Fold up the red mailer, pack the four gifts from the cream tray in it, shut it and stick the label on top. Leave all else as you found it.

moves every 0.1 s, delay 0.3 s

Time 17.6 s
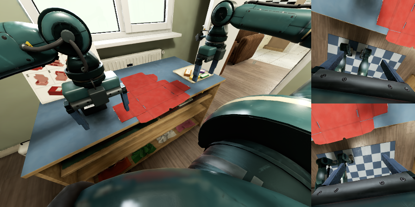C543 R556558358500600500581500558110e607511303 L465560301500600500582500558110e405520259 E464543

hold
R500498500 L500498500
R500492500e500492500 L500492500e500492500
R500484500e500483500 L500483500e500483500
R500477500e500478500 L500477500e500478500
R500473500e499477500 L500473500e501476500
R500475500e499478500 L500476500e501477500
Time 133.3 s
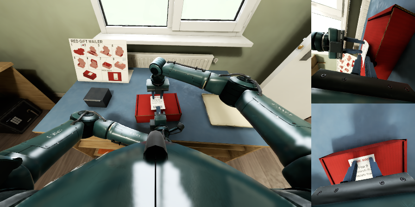C550 R504614357499599510600500506035e567556310 L505607333494520598501598480012e436583297 E500550

R501489481 L501488477e504516483
R502494471
R502508478
R501517490
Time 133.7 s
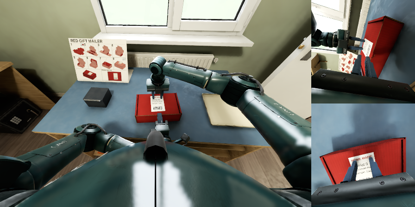C550 R504612354499599510600500506035e568555310 L506601318494521598501598479012e438593288 E500550

R500513498
R500506499
R500498498
R500490494
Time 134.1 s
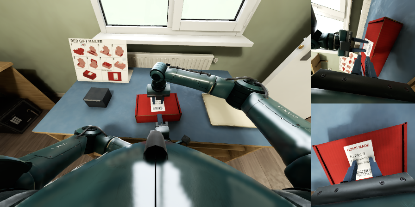C550 R505614347499599511600500506035e573558309 L506601317494520598501598480012e438594287 E500550

R501488482
R503495471
R502509478
R500518491
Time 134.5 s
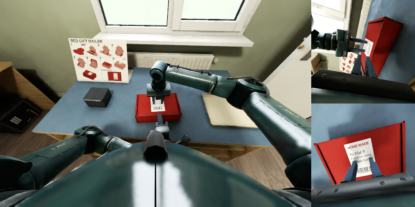C550 R505611343499599510600500506035e575557308 L506601317494520598501598480012e438594287 E500550

R500513498
hold
hold
R500492499e501492502 L478496504486500499528e476508485
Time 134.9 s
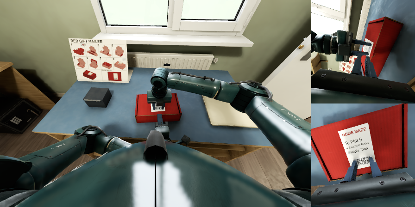C550 R505614337499599510600500506035e577560307 L506601317494520598501598480012e438594287 E500550

R503478499500500500525 L456491507472500498500e458515470
R518473500502500502500 L447488507469500498500e460513468
R536479499503500503500 L449488506471500498500e469503481
R545482499504501505500 L449489508476500499500e468492492
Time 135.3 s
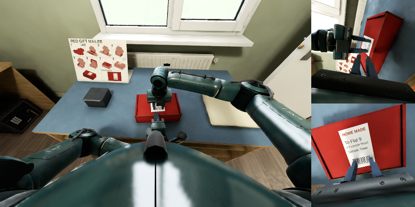C550 R506612336499600510600500506035e577559307 L499600318494535594502594465020e434595284 E500550

R546482499504501505500 L447490512481500499500e461482499
R545483499503500504500 L447491513483499499500e459478499
R545483499503500504500 L447490514483499499500
R546483498504500505500 L448491513483500499500e459470497
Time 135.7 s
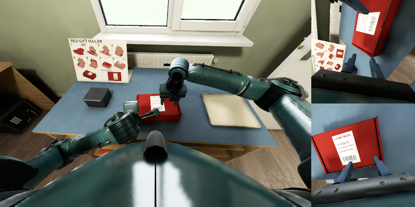C550 R521602336493599515600506506060e592554303 L476595322496569572504572431040e417597275 E500550

R546483498504500505500 L453492511485500499500e456461498
R544483499503501504500 L469494507490500499500e468467499
R541484499503501504500 L487497503e484482499
R527490499 L497500501e493491500
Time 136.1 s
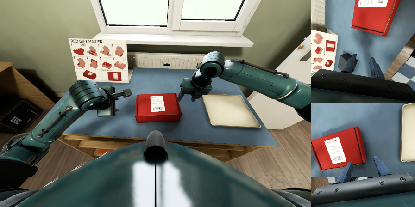C550 R541594335486597521599513506060e612550290 L454591328497585553505553415040e399586274 E500550

R511496499 L499500500e496493501
R502499500500500500500 L499501500499500500500e498496501
Le500498501
R501500500
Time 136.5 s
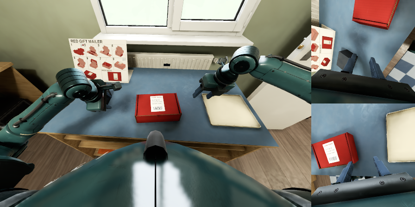C550 R555589335482595525598517506060e624546276 L448589329497588547505548412040e389576274 E500550

hold
hold
hold
hold
